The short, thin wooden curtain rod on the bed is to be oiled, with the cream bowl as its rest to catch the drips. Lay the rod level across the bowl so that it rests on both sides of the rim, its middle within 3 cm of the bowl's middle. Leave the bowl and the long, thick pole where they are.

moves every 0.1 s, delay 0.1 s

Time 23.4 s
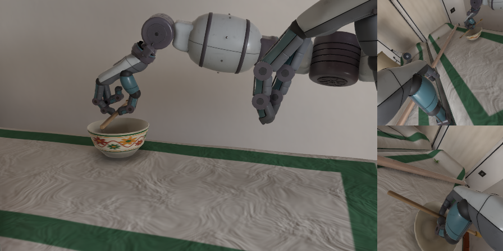C516 R452566513499600504402498520000t524544633i528570635m509556578e591528497 L541528365499600500596501471119t522514652i530370654m506370654e576516250

R500503503
hold
hold
hold
R498506500
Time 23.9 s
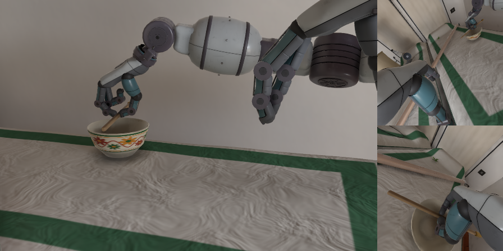C516 R453568515499600504402498520000t524544633i528570635m509556578e591529497 L541528365499600500596501471119t522514652i530370654m506370654e576516250

R497513500
R497516500
R499515501
R500511500
R500507500i500494497
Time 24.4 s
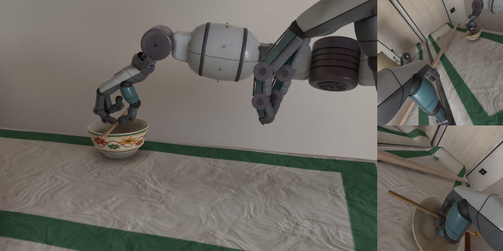C516 R452574515499600504402498520000t524544633i528570635m509556578e590531495 L541528365499600500596501471119t522514652i530370654m506370654e576516250

hold
hold
Rt501504499i501496498
Rt500501500i500499500
Rt500499500i500501500
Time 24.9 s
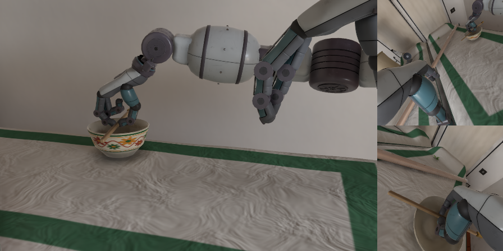C516 R452575515499600504402498520000t524544632i527570634m509556578e591532495 L541528365499600500596501471119t522514652i530370654m506370654e576516250

hold
Rt500499500i500501500
Rt500499500i500501500
R500500500t500497500i499503500
Rt501493500i499508500m500499504
